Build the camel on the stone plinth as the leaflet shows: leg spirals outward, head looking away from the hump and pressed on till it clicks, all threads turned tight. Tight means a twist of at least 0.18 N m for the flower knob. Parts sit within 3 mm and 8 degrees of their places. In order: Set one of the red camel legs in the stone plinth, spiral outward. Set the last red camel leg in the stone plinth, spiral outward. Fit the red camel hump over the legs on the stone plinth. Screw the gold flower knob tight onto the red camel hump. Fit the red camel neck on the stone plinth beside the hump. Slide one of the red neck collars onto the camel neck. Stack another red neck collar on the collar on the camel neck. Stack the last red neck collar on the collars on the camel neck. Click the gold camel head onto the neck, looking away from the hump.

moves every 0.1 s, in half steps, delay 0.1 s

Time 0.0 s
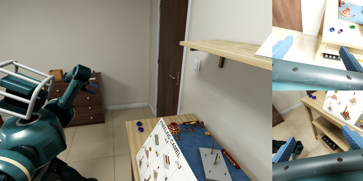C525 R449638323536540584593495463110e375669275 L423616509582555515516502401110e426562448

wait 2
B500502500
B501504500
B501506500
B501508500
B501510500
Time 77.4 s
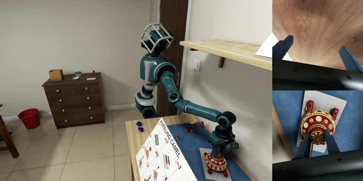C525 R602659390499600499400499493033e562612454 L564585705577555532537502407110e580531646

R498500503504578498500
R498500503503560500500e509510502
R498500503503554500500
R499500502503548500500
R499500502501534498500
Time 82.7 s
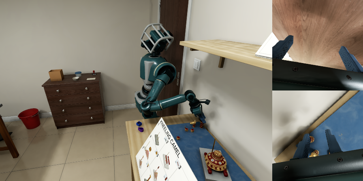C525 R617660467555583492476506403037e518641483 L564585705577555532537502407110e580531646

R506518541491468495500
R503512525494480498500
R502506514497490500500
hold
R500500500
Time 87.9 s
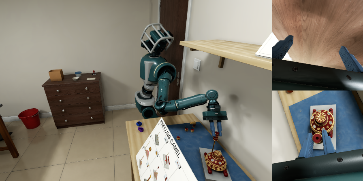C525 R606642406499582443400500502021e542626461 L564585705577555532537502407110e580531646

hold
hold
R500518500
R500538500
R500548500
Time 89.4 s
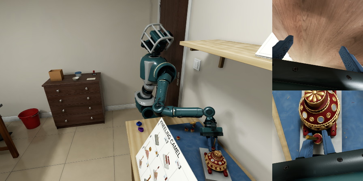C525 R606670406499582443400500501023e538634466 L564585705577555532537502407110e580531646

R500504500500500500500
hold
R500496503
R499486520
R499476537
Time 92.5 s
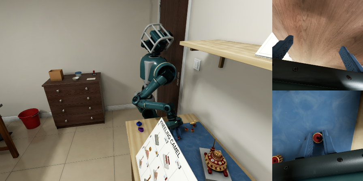C525 R569681444525587456413500451022e503647520 L564585705577555532537502407110e580531646

hold
R500496500
R500480500
R504464495
R515456484
R528454471
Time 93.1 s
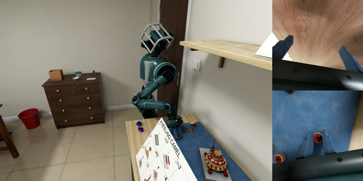C525 R570676444525586456413500451022e503646515 L564585705577555532537502407110e580531646

R541446458
R550436450
R556428445
R559424442
R560424440
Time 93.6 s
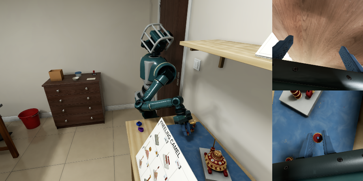C525 R582659431525587457413500451022e513642489 L564585705577555532537502407110e580531646

R561426439
R564440436
R565454434500498500500
R560476440
R550492450
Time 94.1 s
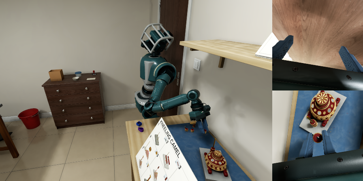C525 R599643414525587457413500451022e530632468 L564585705577555532537502407110e580531646

R534500463
R521500476
R510500487
hold
hold
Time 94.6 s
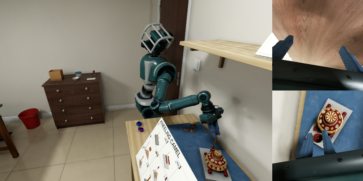C525 R606642406525587457413500451022e535629464 L564585705577555532537502407110e580531646

hold
R502504501
R503508500
R503510500
R504512501
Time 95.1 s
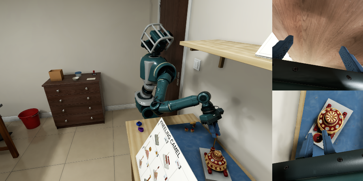C525 R606644406525587457413500451022e535629464 L564585705577555532537502407110e580531646

R504512501
R503510500
R500510500
R500512500
R500512500
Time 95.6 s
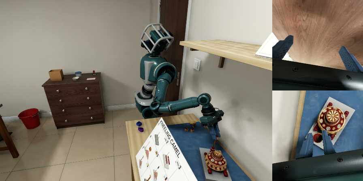C525 R607647406525587457413500451022e535630465 L564585705577555532537502407110e580531646

R500512500
R500508500
hold
hold
R500518500
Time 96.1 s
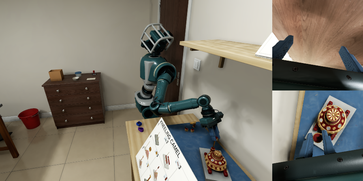C525 R607648406525587457413500451022e534631465 L564585705577555532537502407110e580531646

R500538500500502500500
R500548500
R500548500
R500542500
R500536500
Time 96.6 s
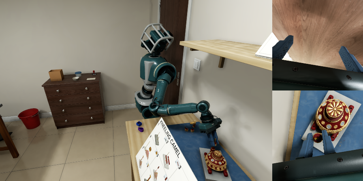C525 R607660406524587456413500451022e533634468 L564585705577555532537502407110e580531646

R500528500
R500518500500500500510
R500510500
hold
hold
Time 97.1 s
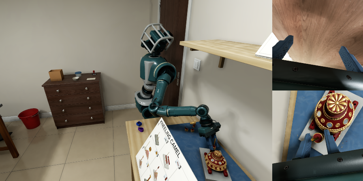C525 R607664406524587456413500451032e532636469 L564585705577555532537502407110e580531646

R498498503
R490486515
R482474532500498500500
R478470547500492500500
R481472556498482499504
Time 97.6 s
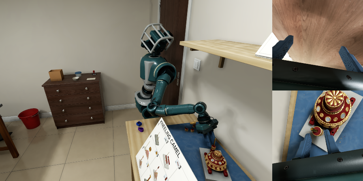C525 R604660413526586457414500449032e528636472 L564585705577555532537502407110e580531646

R485484567498466499500
R488498577498452496500
R489512585498444496500
R489522591498438496500e455524564
R488530593498436496500e464534571
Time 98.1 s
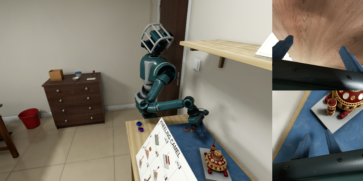C525 R600660434544585471444501417036e515639484 L564585705577555532537502407110e580531646

R488536593497436495500e462522567
R489536591498438496500e459504555
R486534586498440496500e472508552
R489530573499450494500e490520548
R493524558500460497500e494516536
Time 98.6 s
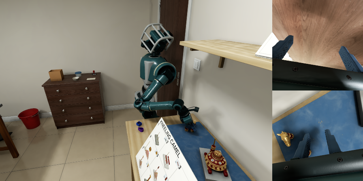C525 R597669457557582498495500400036e507644500 L564585705577555532537502407110e580531646

R493516541498472499500
R494510523500482500500
R497506510
hold
R500500500500500500500
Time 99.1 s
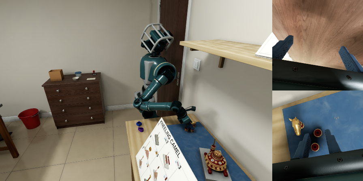C525 R596672464557582506511500401036e506644503 L564585705577555532537502407110e580531646

hold
R502502501
R509512502
R518522504
R519530502
R513532503
R506528502
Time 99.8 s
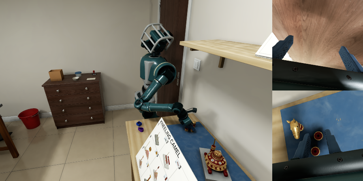C525 R599677464557582506511500401036e508647503 L564585705577555532537502407110e580531646

R501522498500500500464
R500512500
hold
hold
R500496500
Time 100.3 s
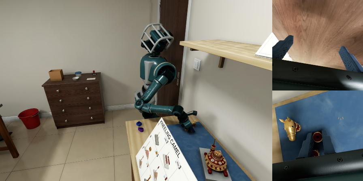C525 R600681464557582506511500401021e508647504 L564585705577555532537502407110e580531646

R501480498
R501462493500502500500
R503454477500510500500
R506450457500518500500
R510440436500524500500
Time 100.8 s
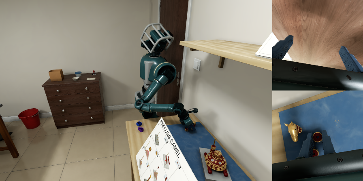C525 R600673461557582503506500400021e509645499 L564585705577555532537502407110e580531646

R511430422500530500500
R511424415500534500500e533486439
R511420409500536500500
R511420409500536500500
R511424409500536500500
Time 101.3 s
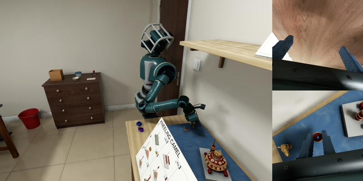C525 R603653438556582487476501403021e518640482 L564585705577555532537502407110e580531646

R513440406498536499500
R512460405498534499500
R511484412500530500500
R510502423500524500500
R506508444498518499500
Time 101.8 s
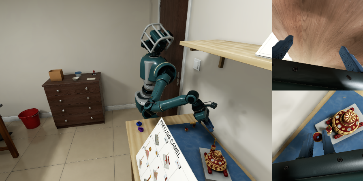C525 R606641414549582471448501415021e528632469 L564585705577555532537502407110e580531646

R504506462497512500500
R501504483
R499504494
R500502500500500500500
hold
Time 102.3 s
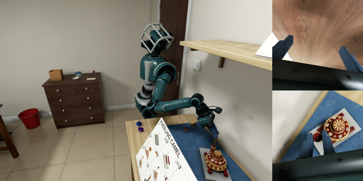C525 R607642407547582466442500419021e529631468 L564585705577555532537502407110e580531646

hold
R502504501
R503508500
R503510500
R503510500
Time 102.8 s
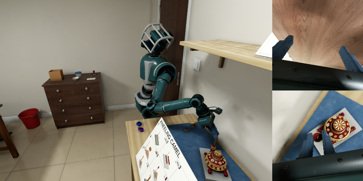C525 R607644407547582467442500419021e529632468 L564585705577555532537502407110e580531646

R502512501
R500512500
R500510500
R500510500
R500512500
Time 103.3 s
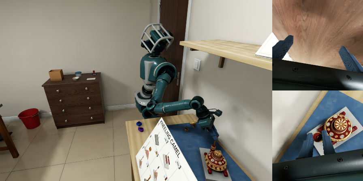C525 R607647407547582467442500419021e529633469 L564585705577555532537502407110e580531646

R500510500
R500506500
hold
hold
hold
R500520500
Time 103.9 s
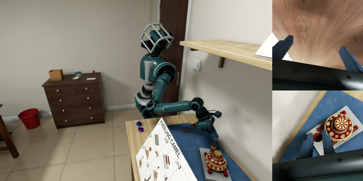C525 R607648407547582467442500419021e529633469 L564585705577555532537502407110e580531646

R500540500
R500546500
R500542500
R500530500
R500522500500500500510
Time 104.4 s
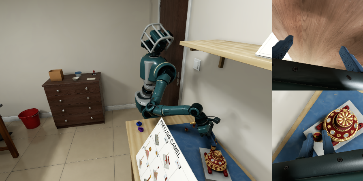C525 R608658407547582467442500419021e528637472 L564585705577555532537502407110e580531646

R500512500
R500504500
hold
R496498502
R484488510
R474476520
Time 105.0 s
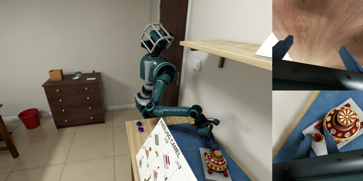C525 R607660407547582467442500419031e527637473 L564585705577555532537502407110e580531646

R466474530
R466482540502500501503
R472500555503500502500e472514532
R481518569503502505500e473520537
R482530588505502507500e470520545
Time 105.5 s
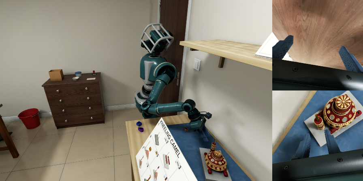C525 R599656419546583467441500419034e519640481 L564585705577555532537502407110e580531646

R481536602507502508500e465520554
R480540609508502509500e464518558
R479542611508502509500e467516561
R478540608507502508500e469514562
R482536600507500508500e474512559
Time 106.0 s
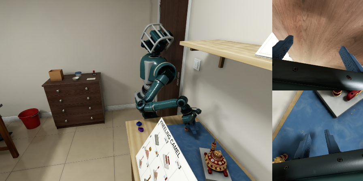C525 R594666447539588471439500420034e509645497 L564585705577555532537502407110e580531646

R484530584507500508500
R488524564505500507500
R491518544
R495510529503500502500
R497504513
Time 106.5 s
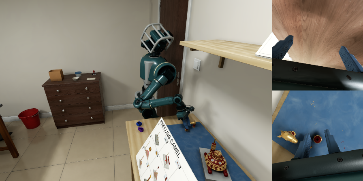C525 R590672465534590474439500421034e505646507 L564585705577555532537502407110e580531646

hold
R500500500500500500500
R500500500
R500504500
R500520497
R500534497
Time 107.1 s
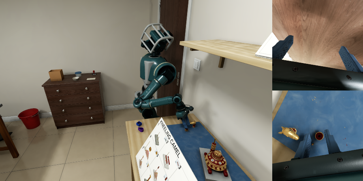C525 R590673466534591474439500421034e505646508 L564585705577555532537502407110e580531646

R501536498
R500530500500500500466
R500518500
hold
hold
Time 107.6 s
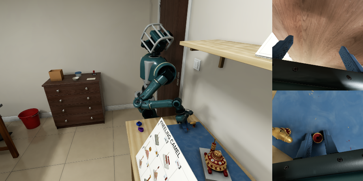C525 R590681466534591474439500421022e505647511 L564585705577555532537502407110e580531646

hold
hold
R501496498
R505478484
R509460466
R511454460500502500500
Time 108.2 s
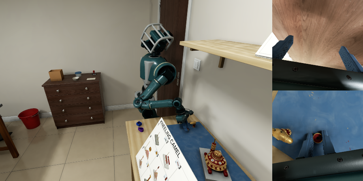C525 R591678463534591474439500421021e507647506 L564585705577555532537502407110e580531646

R514452460500504500500
R515442448500506500500
R518432435500506500500
R522426423499506502500
R524422415497506500500
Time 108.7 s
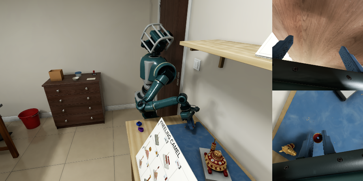C525 R595662449532591473436501424021e516643487 L564585705577555532537502407110e580531646

R525420410498506499500
R526424409500506500500
R530440401500508500500
R531460397498508499500
R528484407498506499500
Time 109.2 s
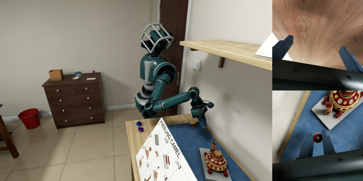C525 R602643423531591472431501428021e530631467 L564585705577555532537502407110e580531646

R522500421497504500500
R516508441497504500500
R509508463
R504504482
hold
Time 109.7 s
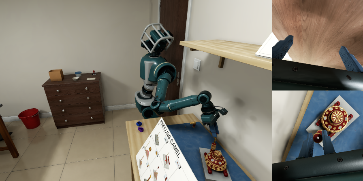C525 R607643407530591470429500430021e536627463 L564585705577555532537502407110e580531646

hold
R500502500
hold
hold
R500502500
R503506500
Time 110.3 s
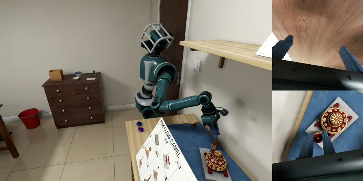C525 R607643407530591470429500430021e536627463 L564585705577555532537502407110e580531646

R503510500
R503510500
R501510498
R500510500
R500510500
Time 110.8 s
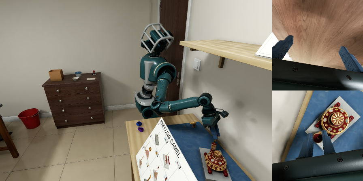C525 R607646407530591470429500430021e536628463 L564585705577555532537502407110e580531646

R500510500
R500510500
R500510500
R500508500
hold
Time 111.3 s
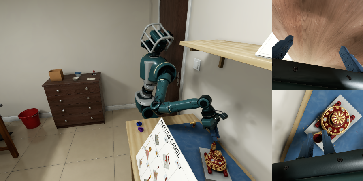C525 R607648407530591470429500430021e536629464 L564585705577555532537502407110e580531646

hold
hold
R500514500
R500528500
R501530498
R500524500
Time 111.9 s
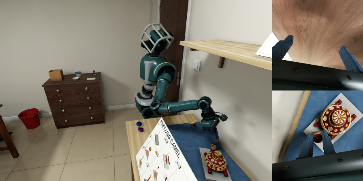C525 R607652407530591470429500430021e535630465 L564585705577555532537502407110e580531646

R500520500
R500516500500502500510
R500510500
R500504500500500500500
hold
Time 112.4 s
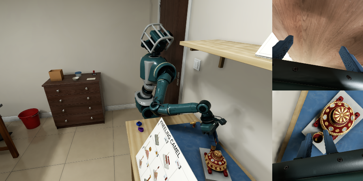C525 R607656407529591469428500431031e534631466 L564585705577555532537502407110e580531646

R499496502
R489484511
R477472525
R473470540500494500500
R479474552500486497505
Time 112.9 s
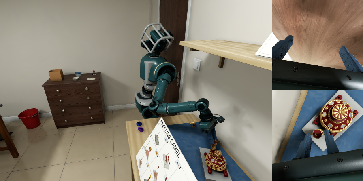C525 R604652410530590469428500430031e531632468 L564585705577555532537502407110e580531646

R489484573498476496500
R500496594498464493500
R504510611498454493500e464536548
R505520619497450490500e463538557
R506528625497448490500
